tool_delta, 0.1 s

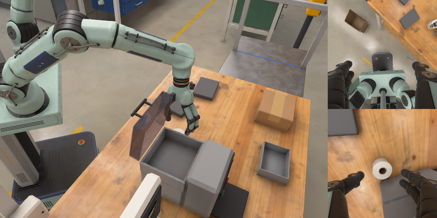R 84 698 654, 2 98 -19, 70 -15 -70, 96, tips 0 -60 177, 15 58 178, -15 58 178. L -266 339 1049, 0 100 0, 31 0 -95, 152, tips 0 92 177, 15 -91 178, -15 -91 178. Camera 805, 2 69 72, 100 -3 0

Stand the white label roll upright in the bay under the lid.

R500500501500500500501t500501500i500500500m500500500 L500500500
